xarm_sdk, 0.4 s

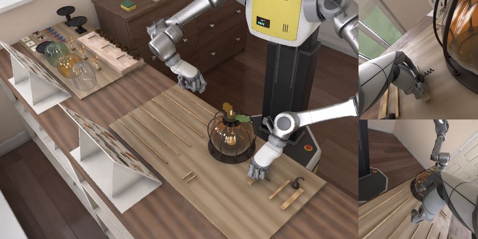R 523 -141 977, -3 -1 -100, -21 98 0, 39, tips 13 13 129, 16 89 130, 7 47 80, -11 44 71. L 626 245 804, 0 0 -100, -98 18 0, 13, tips 16 -30 122, 18 -72 123, 7 -47 79, -11 -43 71. Base. Camera 1386 620 1903, -51 -51 -69, -63 77 -10
right.set_servo_cartesian([523.2, -141.4, 976.5, -179.8, -2.0, -167.8])
right.set_gripper_position(321)
right.move_thumb(12.9, 12.6, 128.6)
right.move_index(15.9, 88.7, 129.6)
right.move_middle(7.1, 47.3, 80.3)
right.move_ring(-11.1, 43.6, 70.8)
left.set_servo_cartesian([625.8, 244.7, 803.8, 179.9, 0.1, -100.2])
left.set_gripper_position(109)
left.move_thumb(16.3, -29.6, 122.0)
left.move_index(17.7, -71.6, 123.2)
left.move_middle(7.2, -46.7, 79.3)
left.move_ring(-10.8, -43.4, 70.6)
base.move(0.0, 0.0, 0.0)

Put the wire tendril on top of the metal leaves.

right.set_servo_cartesian([523.1, -141.2, 976.6, -179.8, -2.0, -167.8])
right.set_gripper_position(322)
right.move_thumb(12.5, 12.6, 128.6)
right.move_middle(7.1, 47.3, 80.4)
right.move_ring(-11.1, 43.9, 70.6)
left.set_servo_cartesian([625.6, 245.2, 815.9, 179.8, 0.2, -100.2])
left.set_gripper_position(0)
left.move_thumb(16.4, -36.6, 121.0)
left.move_index(18.0, -65.9, 121.4)
left.move_middle(7.2, -46.8, 75.0)
left.move_ring(-10.8, -44.4, 66.3)
base.move(-0.2, -0.2, 0.0)
